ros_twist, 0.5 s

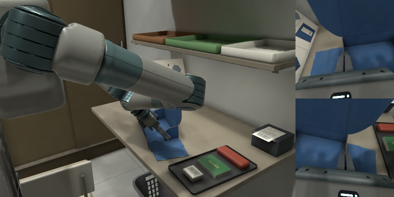R 559 65 23, 60 -13 -79, -20 -98 0, 3. L 623 285 28, 72 -21 -66, -28 -96 0, 3. Base. Camera 41 -753 581, 43 83 -35, 88 -48 -5

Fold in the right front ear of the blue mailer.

right_twist: {linear: {x: -0.001, y: 0.000, z: 0.000}, angular: {x: 0.00, y: 0.00, z: 0.00}}
right_gripper: {position: 0.006}
left_twist: {linear: {x: 0.002, y: -0.001, z: -0.007}, angular: {x: 0.01, y: 0.01, z: -0.01}}
left_gripper: {position: 0.004}
cmd_vel: {linear: {x: 0.000, y: 0.000}, angular: {z: 0.000}}
